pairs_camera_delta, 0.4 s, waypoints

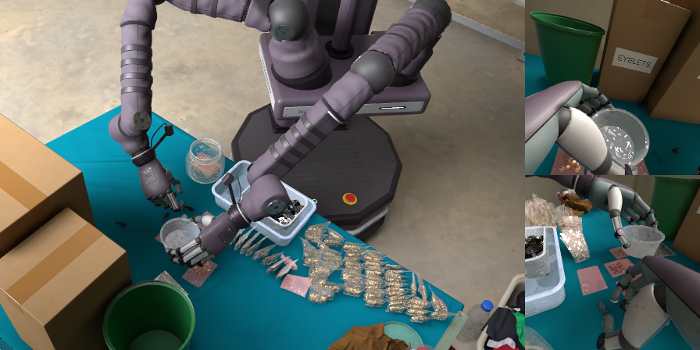R -216 66 1471, 43 50 75, 20 76 -62, 11, tips 16 23 121, 16 62 123, 6 35 80, -9 32 70, -22 31 63. L -199 150 1324, -77 16 61, 36 -69 63, 83, tips 16 7 140, 20 -92 140, 4 -91 141, -12 -87 136, -28 -90 120. Camera 1210, 9 -65 -76

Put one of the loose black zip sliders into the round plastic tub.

R: position x=+19 y=+29 z=+23 rotation rx=-0.1 ry=+0.0 rz=+0.0 grip=+1 thumb thumb_x=+0 thumb_y=+0 thumb_z=+0 index index_x=+0 index_y=+0 index_z=+0 middle middle_x=+0 middle_y=+0 middle_z=+0 ring ring_x=+0 ring_y=+0 ring_z=+0 little little_x=+0 little_y=+1 little_z=+0 | L: position x=+0 y=+0 z=+0 grip=-14 thumb thumb_x=+0 thumb_y=-10 thumb_z=+2 index index_x=+1 index_y=+7 index_z=+0 middle middle_x=+0 middle_y=+4 middle_z=+0 ring ring_x=+0 ring_y=+0 ring_z=+0 little little_x=+0 little_y=+0 little_z=+0
